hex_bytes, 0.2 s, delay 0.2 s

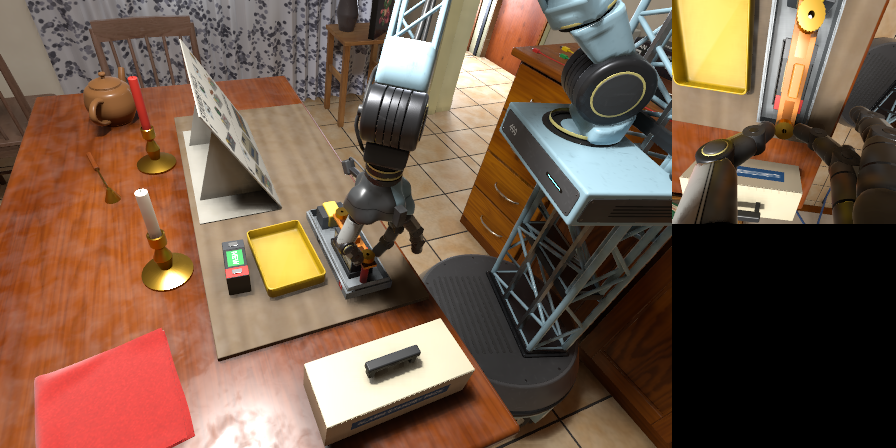R 98 540 508, 0 100 0, 87 0 50, 23, tips 0 -24 176, 30 94 176, 0 22 178, -30 94 176. Camera 648, 5 68 73, 100 -7 0

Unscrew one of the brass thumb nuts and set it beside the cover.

8008007FA7FD802CD0D3A8007E08048008047F38008247FF80080E7F1
